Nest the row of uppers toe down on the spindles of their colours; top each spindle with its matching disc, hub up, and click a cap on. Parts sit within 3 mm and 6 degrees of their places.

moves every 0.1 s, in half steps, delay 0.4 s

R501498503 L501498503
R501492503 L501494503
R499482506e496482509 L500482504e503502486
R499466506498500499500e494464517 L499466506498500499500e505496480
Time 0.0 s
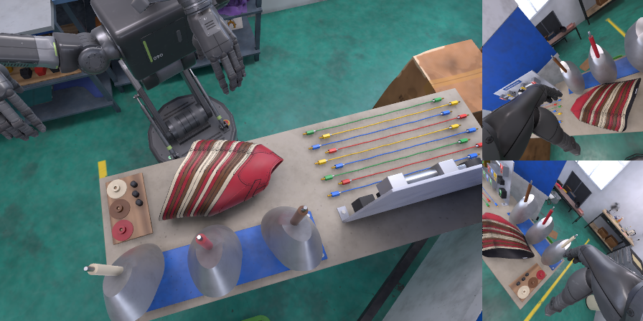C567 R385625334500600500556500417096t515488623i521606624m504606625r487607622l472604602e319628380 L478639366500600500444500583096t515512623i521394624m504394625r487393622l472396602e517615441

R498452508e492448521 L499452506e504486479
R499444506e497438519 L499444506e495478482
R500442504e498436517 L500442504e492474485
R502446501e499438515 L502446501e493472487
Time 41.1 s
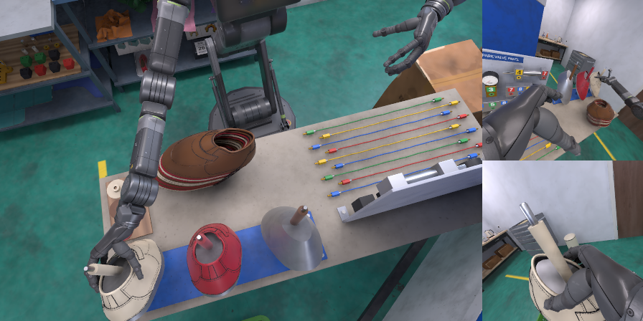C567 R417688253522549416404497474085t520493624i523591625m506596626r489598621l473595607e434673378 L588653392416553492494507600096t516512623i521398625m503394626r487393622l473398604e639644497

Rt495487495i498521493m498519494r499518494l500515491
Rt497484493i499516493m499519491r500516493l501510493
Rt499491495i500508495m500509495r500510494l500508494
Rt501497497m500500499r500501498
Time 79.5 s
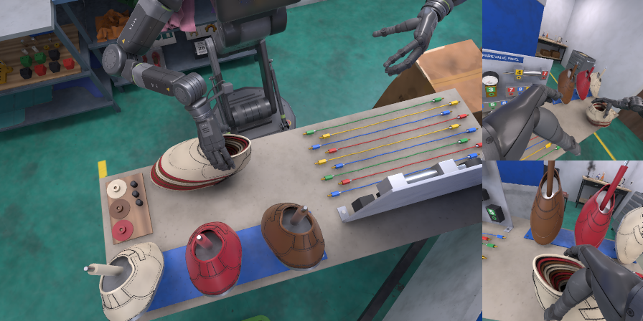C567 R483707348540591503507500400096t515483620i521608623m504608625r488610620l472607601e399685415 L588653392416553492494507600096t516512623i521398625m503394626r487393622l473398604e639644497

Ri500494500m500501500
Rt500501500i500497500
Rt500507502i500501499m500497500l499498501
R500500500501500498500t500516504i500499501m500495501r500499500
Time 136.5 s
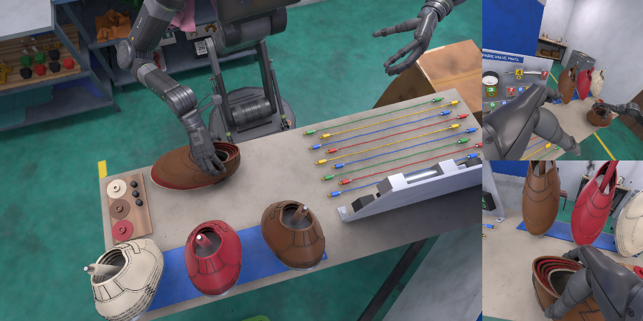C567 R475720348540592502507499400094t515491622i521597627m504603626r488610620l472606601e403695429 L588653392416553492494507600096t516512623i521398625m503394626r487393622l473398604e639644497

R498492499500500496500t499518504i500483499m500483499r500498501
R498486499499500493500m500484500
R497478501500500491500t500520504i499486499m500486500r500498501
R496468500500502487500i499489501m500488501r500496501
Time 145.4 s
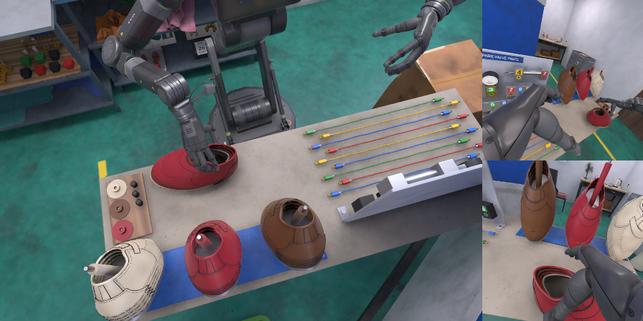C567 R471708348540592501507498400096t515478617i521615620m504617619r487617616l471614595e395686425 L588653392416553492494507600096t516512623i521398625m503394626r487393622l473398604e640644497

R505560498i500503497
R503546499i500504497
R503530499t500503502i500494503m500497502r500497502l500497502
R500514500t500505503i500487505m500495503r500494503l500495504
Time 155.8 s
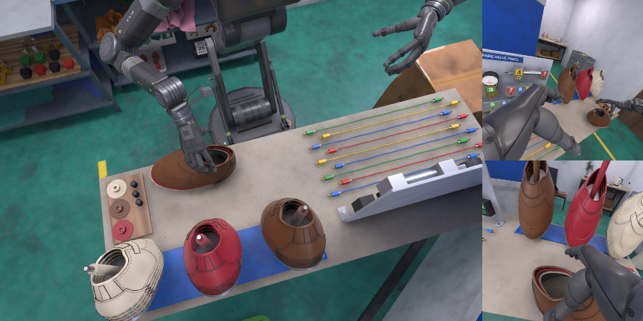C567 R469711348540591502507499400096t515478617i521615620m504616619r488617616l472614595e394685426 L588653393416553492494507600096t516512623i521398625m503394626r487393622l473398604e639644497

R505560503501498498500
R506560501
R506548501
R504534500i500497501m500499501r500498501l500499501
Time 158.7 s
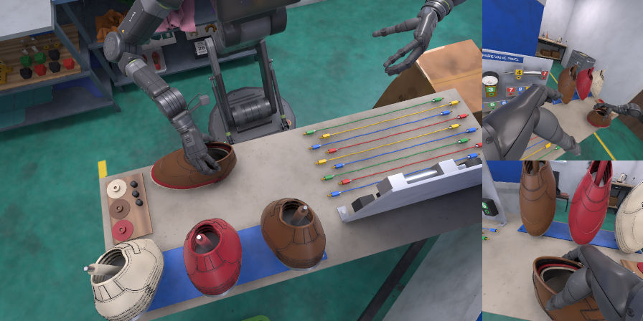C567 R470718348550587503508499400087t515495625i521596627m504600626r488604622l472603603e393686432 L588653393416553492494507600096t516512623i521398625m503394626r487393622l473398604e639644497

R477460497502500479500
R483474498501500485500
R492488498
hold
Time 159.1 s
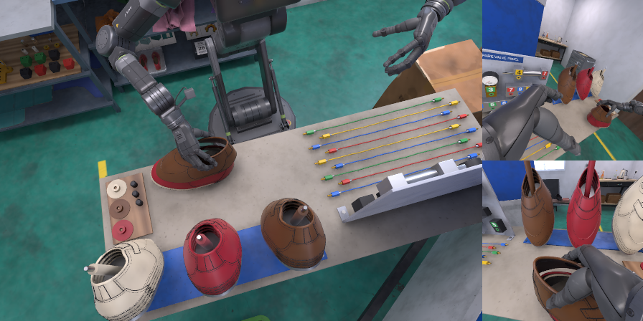C567 R468708348563578504508499400084t516497625i520594627m504598626r488602622l473600605e389682434 L588653392416553492494507600096t516512623i521398625m503394626r487393622l473398604e639644497

Rt499515501i500497500m500495500
hold
R494492495500504496500t500517500i500496500m500495500r500497500
R474476480501516485500t500518500m500495500
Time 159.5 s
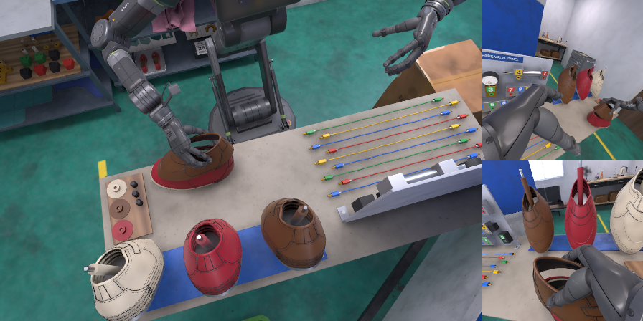C567 R465703348570572505508499400081t515499626i520594628m504597626r488601622l472600605e388680435 L588653393416553492494507600096t516512623i521398625m503394626r487393622l473398604e639644497

R451454464498530472500t501518500i500496500m499495500r500497500
R430434452497542461500t501518500m499494500r500496500
R427422446495546455500t501518500i500495500
R442420446494540459500m500494500r500496500
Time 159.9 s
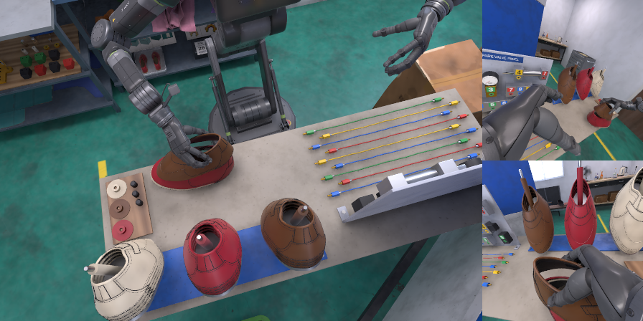C567 R464702347571570503506499400078t515501626i520592628m504596626r488600622l472600605e388681437 L588653392416553492494507600096t516512623i521398625m503394626r487393622l473398604e639644497

R471420445495530466500
R503416439495524473500t501518500i501496500r500496500
R535412435499518479500
R568410431503516481500i501496500m500495500r500495500
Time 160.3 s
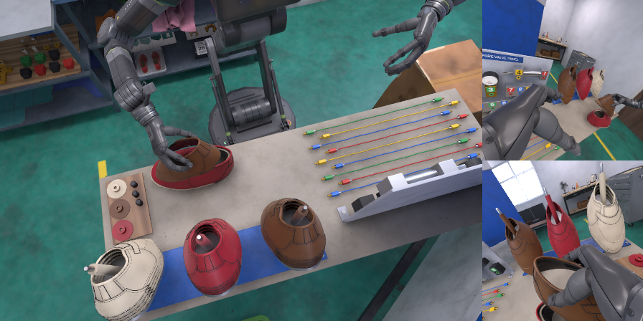C567 R452689337585549480478499402075t515502625i520591628m504594626r488598622l472600605e392687442 L588653393416553492494507600096t516512623i521398625m503394626r487393622l473398604e639644497

R590412431507514481500
R607418433512514481500
R613426438515516483500t501518499i500497499r500495500
R618430443519518485500
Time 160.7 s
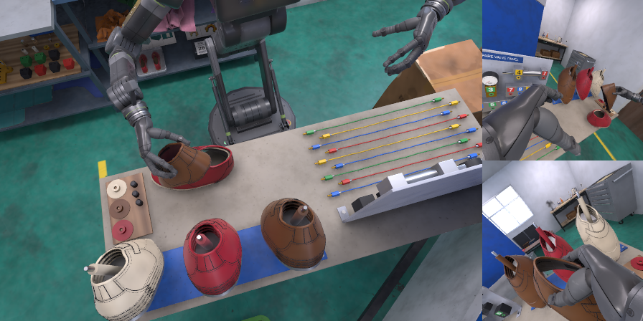C567 R454672325588533466464502407072t515503625i521589628m504593626r488596622l472600605e397690428 L588653393416553492494507600096t516512623i521398625m503394626r487393622l473398604e639644497

R623432445520522487500
R625436446520526492500t501518499i500496498m500495499r500495501
R628440450519532498500
R628446450518538504500t500517499i500494498m500493499
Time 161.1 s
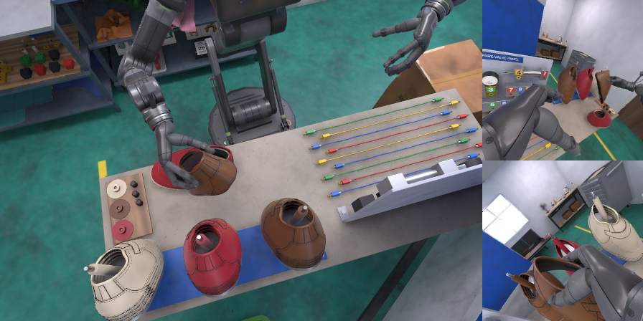C567 R475657311588525460456515412070t515505625i521588629m504592626r488594622l472600605e415690403 L588653392416553492494507600096t516512623i521398625m503394626r487393622l473398604e639644497

R619460454515544514500t500518498i500491499m501491499
R604480458513548522500t500519498i500490499m501490499e634420446
R585504464509550531500t500520498m501490500e604414458
R566530466507554539500t500521497i500490499m500489499e597416472
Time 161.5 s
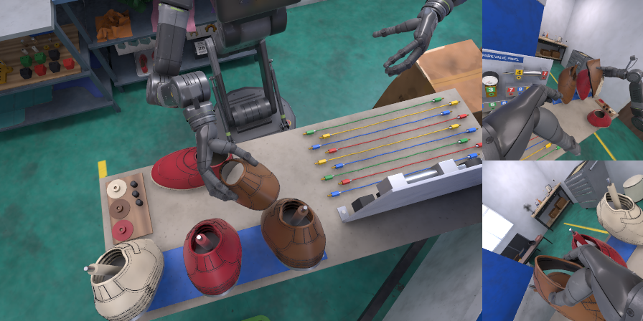C567 R500645300581528448441528424068t516507625i521589627m503592625r487594622l472600605e444682382 L588654392416553492494507600096t516512623i521398625m503394626r487393622l473398604e639644497

R551542469505554543500t499522497i500489499m500489499e601426490
R538546477503546539500
R523546485501532530500
R508552493501516516500
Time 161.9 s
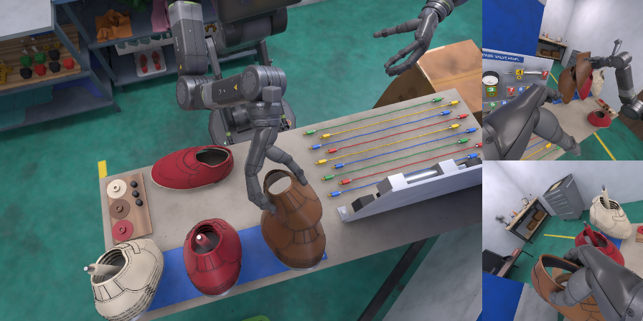C567 R519644291554545429416522450065t516508625i521587626m504590625r488592622l472600605e467666373 L588654392416553492494507600096t516512623i521398625m503394626r487393622l473398604e640644497

R499554497
R495556497500500500500
R496552498496500498500r500497500
R497550501492500498500
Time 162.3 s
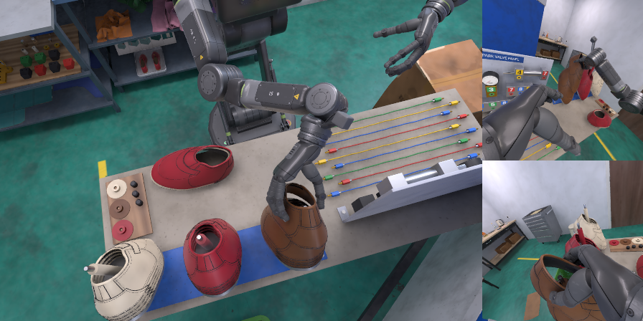C567 R525654286520555419403500476063t516509624i521585625m503589625r488591622l472600605e482658374 L588654392416553492494507600096t516512623i521398625m503394626r487393622l473398604e640644497

R495550502490500497500t495520497
R496548500490500497500
R496548500492500498500i499491500m501491500r500497500
R496546500494500499500
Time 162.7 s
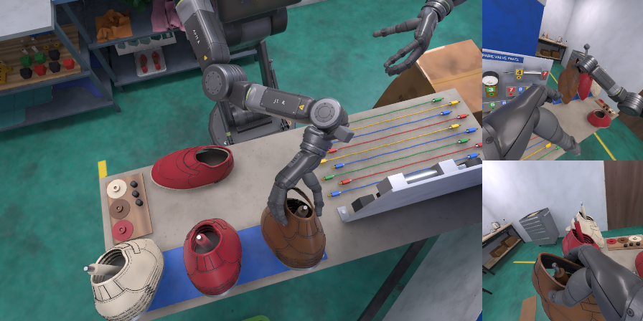C567 R526663286520553418403500477063t518509624i521585625m503588625r488590622l472600605e481664376 L588653392416553492494507600096t516512623i521398625m503394626r487393622l473398604e640644497

R496542498495500497500r500496500e493516505
R496540496497502496500
R495532493497502496500t497518500i499493500m500491500r500496501
R494528495t500504500i500498500m500497500r500498500
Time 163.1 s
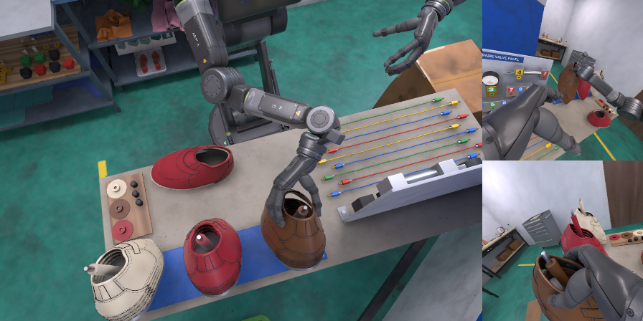C567 R525670286520546414403499476072t517503624i522588625m504592625r488595622l472600605e479670378 L588653393416553492494507600096t516512623i521398625m503394626r487393622l473398604e639644496

Rt500502500i500499500m500498500r500499500l500501500
Rt500502500i499500500m500499500r500499500l500501499
Rt499502500i499500500m499499500r500500501l500502499
Rt499502500i499501500m499500500r499501501
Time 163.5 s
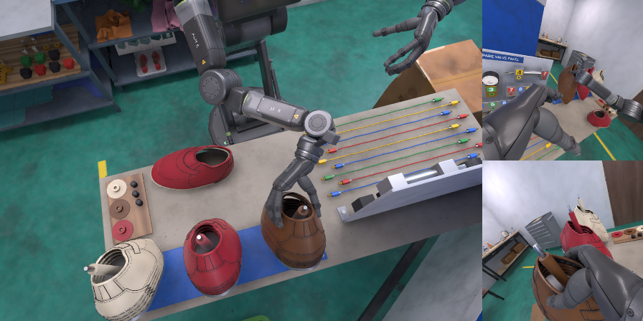C567 R526674286521542412403499476079t517499624i523590625m505595625r488598621l472600605e478672379 L588653393416553491494507600096t516512623i521398625m503394626r487393622l473398604e639644496

Rt498498500i499506500m499505500r499506501l499510494
Rt497493500i498511500m499512500r498511498l500511493
Rt496488497i497518496m498518496r498516494l500513490
Rt496484492i499516493m499518492r499513493l499513489
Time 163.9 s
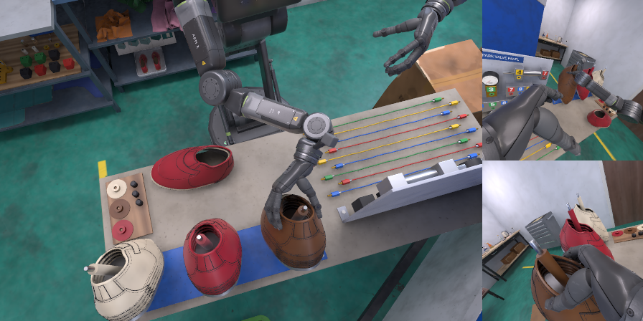C567 R525676286521543412403499476085t518495624i523593625m505597625r489600621l472600605e478672379 L588654392416553492494507600096t516512623i521398625m503394626r487393622l473398604e639644496

Rt497485491i500512493m500510493r500511493
Rt499492495i501508495m501503497r500504496l499506495
Rt503500500i500506496m501498501r500500499l500503497
R494498513513496497500t501504501i500505496m500498501r500497502l501500500
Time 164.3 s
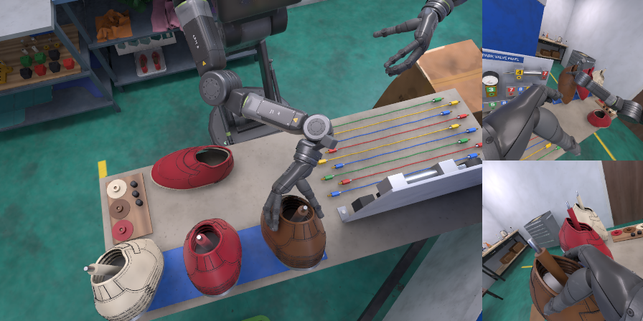C567 R525677286521543412403500477096t516486623i521605624m504609625r488611619l472611597e478672379 L588654392416553492494507600096t516512623i521398625m503394626r487393622l473398604e640644496

R488500528532488494500t501503501r500497503l501498502
R471508544554476491500r500498502l501497503
R455516554567464486500l501497503
R438524561569450483500l500496503e411528498
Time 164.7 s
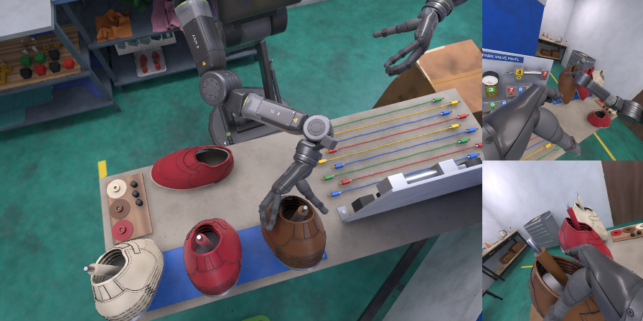C567 R525677286521544413403500477096t515475617i521614621m504617619r487620613l471620589e478672379 L588654392416553492494507600096t516512623i521398625m503394626r487393622l473398604e639644497

R424532567565438481500l500496503e393534505
R410542574553428479500e375544523
R399550582541420476500e363552541
R393552590521418479500l500499501
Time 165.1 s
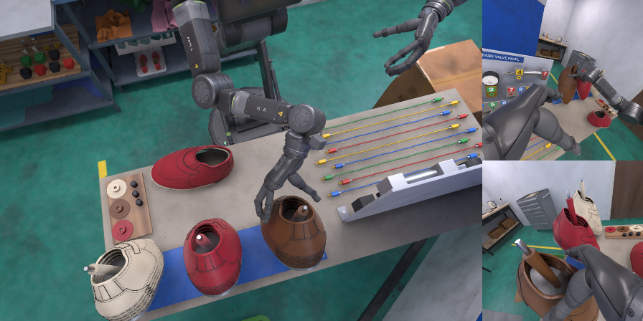C567 R520680295539569439409518463096t515477618i521615620m504616619r487617616l472617592e466677378 L588654392416553492494507600096t516512623i521398625m503394626r487393622l473398604e639644497

R388556594503420486500
R388560599484422496500
R393564599468428506500l500501500
R399566599454434520500
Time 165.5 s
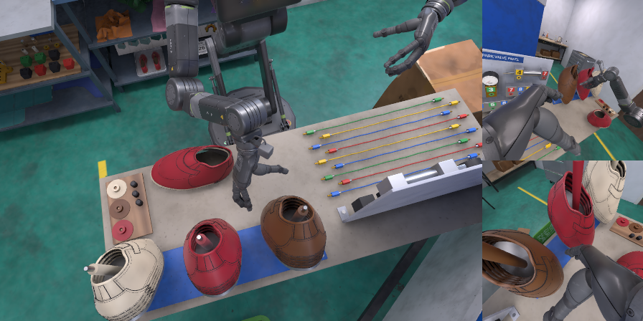C567 R504689312567574490439546435096t515478618i521615620m504617619r487617616l472614595e440686386 L588654392416553492494507600096t516512623i521398625m503394626r487393622l473398604e639644497

R409566593447442530500
R423558582448452537500
R442548567455462536500
R466530541472478524500
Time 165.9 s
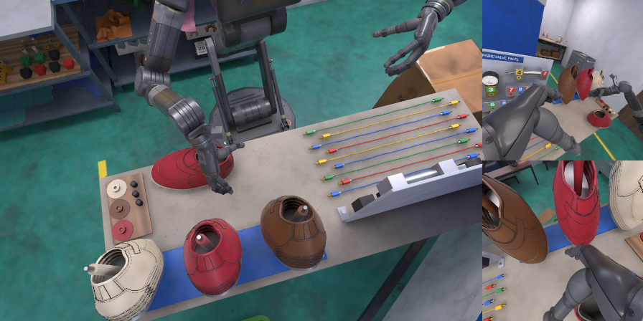C567 R483701332565575514480535408096t515477618i521615620m504617619r487617616l472614595e411692409 L588653392416553492494507600096t516512623i521398625m503394626r487393622l473398604e640644497

R487514518490490511500
R497504501
hold
hold
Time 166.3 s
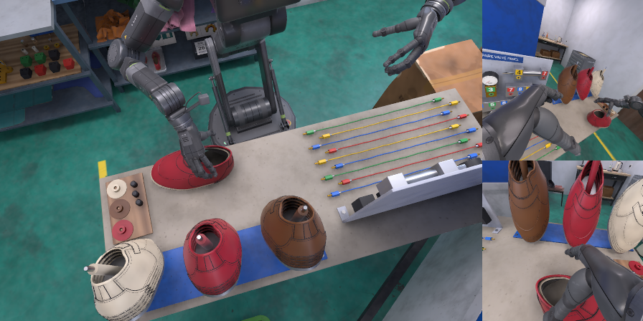C567 R468712347543590503506501400096t515477618i521615620m504617619r487617616l472614595e395688429 L588653393416553492494507600096t516512623i521398625m503394626r487393622l473398604e639644497

hold
R502526501
R505550503500498500500
R505564503501498498500
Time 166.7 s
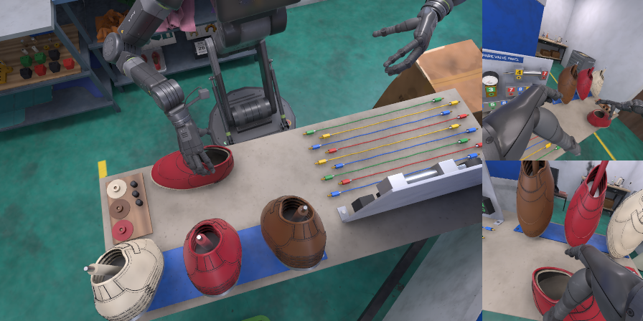C567 R467713348540591502508499400096t515477618i521615620m504617619r487617616l472614595e395687429 L588653392416553492494507600096t516512623i521398625m503394626r487393622l473398604e640644497

R505560503501498498500
R504548502501498498500
R502532501t500503501i500493503m500498502r500497502l500497502
Rt500505502i500487505m500495503r500494503l500495504
